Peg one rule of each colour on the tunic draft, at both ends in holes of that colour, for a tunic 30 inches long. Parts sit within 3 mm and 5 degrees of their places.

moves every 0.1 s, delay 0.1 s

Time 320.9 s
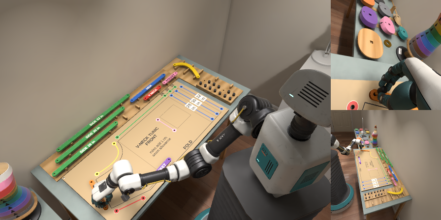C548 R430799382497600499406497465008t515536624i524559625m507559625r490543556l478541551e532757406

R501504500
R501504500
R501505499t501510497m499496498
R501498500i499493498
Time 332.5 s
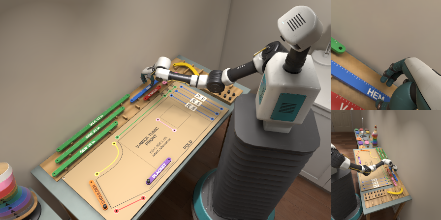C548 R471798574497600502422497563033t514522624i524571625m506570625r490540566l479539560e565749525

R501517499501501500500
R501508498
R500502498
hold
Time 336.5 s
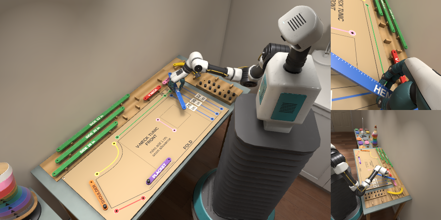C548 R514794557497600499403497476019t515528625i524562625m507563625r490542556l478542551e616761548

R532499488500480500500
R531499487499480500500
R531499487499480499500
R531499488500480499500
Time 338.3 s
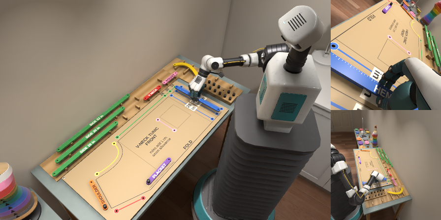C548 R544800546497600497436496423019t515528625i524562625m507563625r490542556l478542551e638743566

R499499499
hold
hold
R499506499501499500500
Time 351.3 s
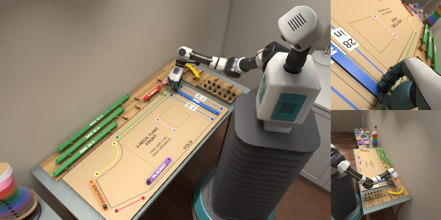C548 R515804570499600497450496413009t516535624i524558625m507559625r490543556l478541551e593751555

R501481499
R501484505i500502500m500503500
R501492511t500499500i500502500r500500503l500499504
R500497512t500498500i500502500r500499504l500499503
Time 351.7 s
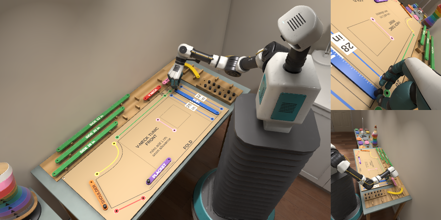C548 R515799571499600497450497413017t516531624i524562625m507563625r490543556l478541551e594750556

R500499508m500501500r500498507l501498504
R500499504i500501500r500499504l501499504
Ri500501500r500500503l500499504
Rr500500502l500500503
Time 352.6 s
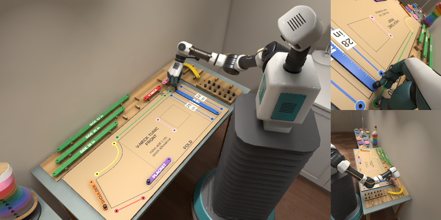C548 R515799575499600497450497413020t515529624i524565625m507565625r490541565l479539559e592748557

R501503499
R502503500
R503504500501500500500
R503506501
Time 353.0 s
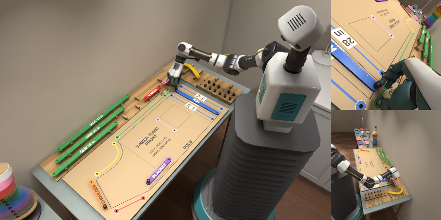C548 R515800575498600496451496413020t515529624i524565625m507565625r490540566l478539560e592748557

R503507501i500501501
R503509502
R503510501
hold
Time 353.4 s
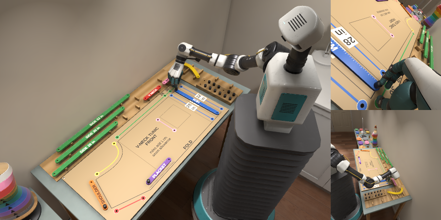C548 R515801575497600497451496413021t515529624i524565625m507565625r490540566l478539560e592748557

R503509501
hold
hold
R503499500t500494500i499507501m500506500
R504490502i499508501
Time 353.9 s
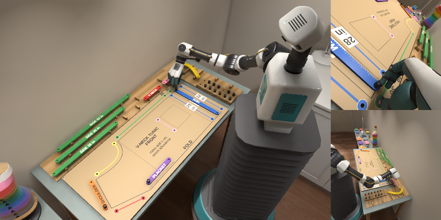C548 R515801575497600496451495413021t515529624i524565625m507565625r490540566l478539560e592748557

R509485511501504499500i500508501
R516483522501509500500i500502500
R525489533501513500500i501499499
R530494539500516500500i500498499
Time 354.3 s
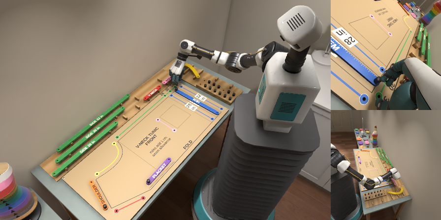C548 R518797580498600497446496416033t515524624i523573626m507571625r490540566l478539560e597746562

R532497543500518500500
R531498544500518500500i500499500
R531498543500518500500
R530498542500517500500
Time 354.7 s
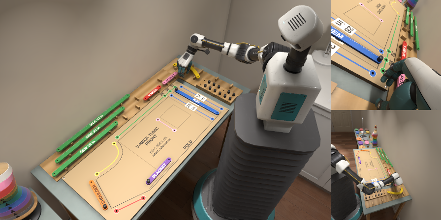C548 R530796597498600498429497430033t515523624i523571625m507571625r490540566l478539560e611738571

R529498539500516500500
R525499535501514500500
R519502525501510500500
R512504515500506500500
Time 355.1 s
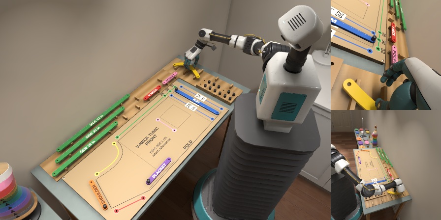C548 R541796613497600498415497448032t515523624i524571625m507571625r490540566l478539560e619730577

R505503505500503500500
hold
hold
R501498498
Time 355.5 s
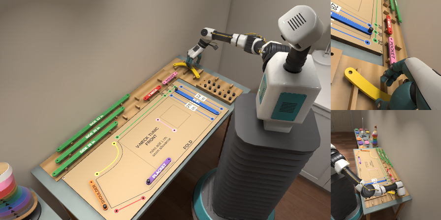C548 R544798617497600498412496453032t515523624i524571625m507571625r490540566l478539560e620729578

hold
hold
R500506499
R500513499
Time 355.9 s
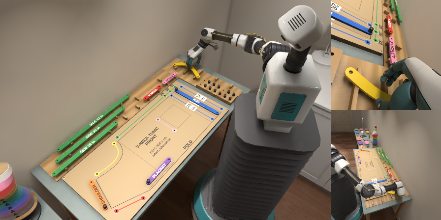C548 R544798617497600499412497453032t515523624i524571625m507571625r490540566l478539560e620729578

R500518498
R500515498
R500509498
hold
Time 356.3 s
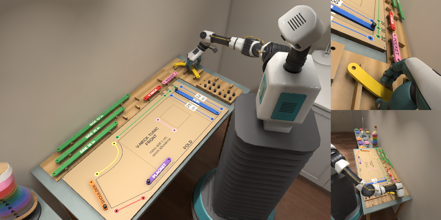C548 R544804617497600498412496453032t515523624i524571625m507571625r490540566l478539560e616733575

hold
hold
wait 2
Rt500503500i500495500m500495500
hold
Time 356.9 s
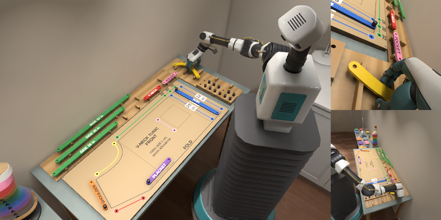C548 R544805617497600499412497453032t515523624i524570625m507571625r490540566l478539560e616734575

Rt500503501i500495500m500495500
Rt500503501i500495500m500495500
Rt500503500i500495500m500495500
Rt500505500i500495500m500495500
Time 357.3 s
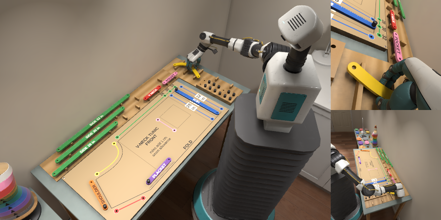C548 R544805617497600499412497453022t515527625i524564626m507564626r490540566l478539560e616734575

Rt500504499i500499499m500499499
Rt500510497i499497498m499497498r500500499l501500498
Rt501515496i499495498m499495497r500500497
Rt501516496i499493498m499493497l501500497
Rt501514496r500500497
Ri499492498r500500497l501500497
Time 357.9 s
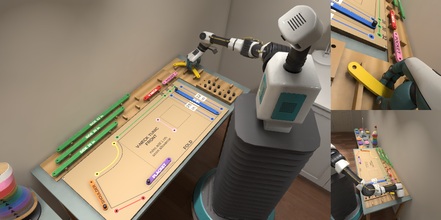C548 R544805617497600499412497453019t515529624i524563625m506563625r490540563l479539557e616734575

Rr500500497
Rr500500497l500500498
R501492498r500500497l500500498
R501482498
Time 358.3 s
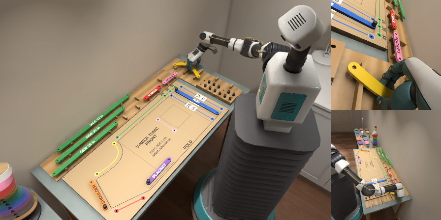C548 R544805617497600498412497453019t515529624i524563625m506563625r491540560l479539555e616734575

R499471497r500501498l500501498
R497465495
R490469487500504500500
R482478478500511500500r499501499l500501499
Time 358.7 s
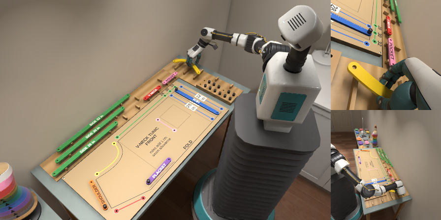C548 R543795616497600499412497453019t515529624i524563625m506563625r491541558l479540552e621728578

R474489469500516500500
R470494465500519500500
R469497463499520501500r500501499l500501499
R469498463499520501500
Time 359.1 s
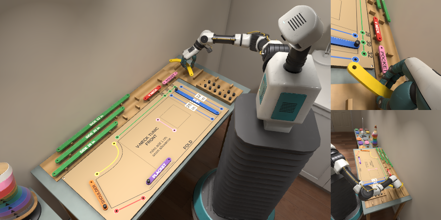C548 R533791605497600499404497473019t515529624i524563625m506563625r490542557l478541552e627726579

R469499463500520501500
R468498464500520500500
R468498465501520500500
R468498465501520500500
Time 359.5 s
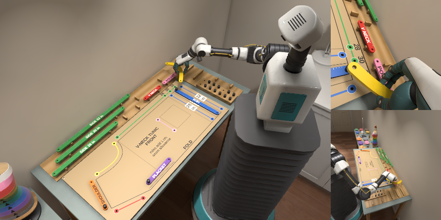C548 R521791591497600499400497500019t515529624i524563625m506563625r490542556l478542551e624741570

R468499465501520500500
R469498465500520500500
R469498465500520500500
R469498465501520500500
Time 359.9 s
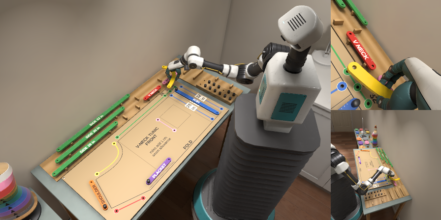C548 R508791577497600500404497527019t515529624i524563625m506563625r490542556l478542551e610759550

R469499464501520500500
R469499464501520500500
R470499465501520500500
R470498465501520500500
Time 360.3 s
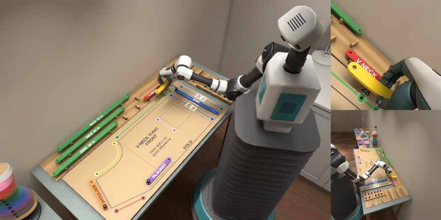C548 R495791563497600501415497553019t515529624i524563625m506563625r490542556l478542551e592766526

R471498466501519500500
R472497468501518500500
R477497473501515500500
R483497480500511500500
